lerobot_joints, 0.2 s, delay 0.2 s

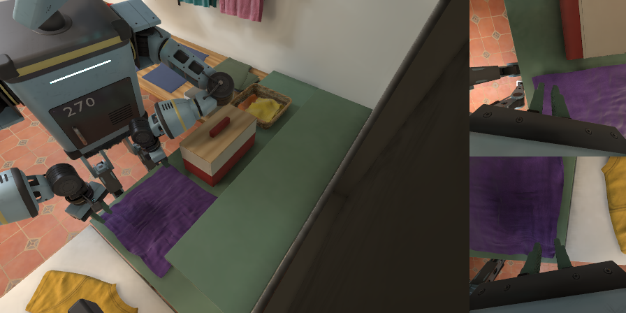R joints 95 50 -112 133 -123 70 -115, 323 -186 70, 12 6 -99, 42 -91 -1, 26. L joints 86 21 -109 126 -118 92 7, 259 95 49, 5 19 -98, 97 -24 0, 15. Torso joints 487. Base. Camera 872 -122 817, -44 45 -78, 70 71 1
{"right_j1.pos": 94.8, "right_j2.pos": 50.0, "right_j3.pos": -111.8, "right_j4.pos": 132.5, "right_j5.pos": -122.7, "right_j6.pos": 69.6, "right_j7.pos": -115.0, "right_grip.pos": 23, "left_j1.pos": 86.4, "left_j2.pos": 21.1, "left_j3.pos": -109.0, "left_j4.pos": 126.2, "left_j5.pos": -118.0, "left_j6.pos": 92.1, "left_j7.pos": 6.6, "left_grip.pos": 14, "t1.pos": 486.5, "forward.pos": 0.0, "left.pos": 0.0, "turn_left.pos": 0.0}

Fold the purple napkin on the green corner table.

{"right_j1.pos": 93.1, "right_j2.pos": 48.3, "right_j3.pos": -107.9, "right_j4.pos": 129.7, "right_j5.pos": -120.4, "right_j6.pos": 72.2, "right_j7.pos": -101.1, "right_grip.pos": 28, "left_j1.pos": 87.1, "left_j2.pos": 21.2, "left_j3.pos": -105.8, "left_j4.pos": 124.2, "left_j5.pos": -115.3, "left_j6.pos": 90.9, "left_j7.pos": 5.8, "left_grip.pos": 20, "t1.pos": 486.5, "forward.pos": 0.0, "left.pos": -0.1, "turn_left.pos": 0.0}
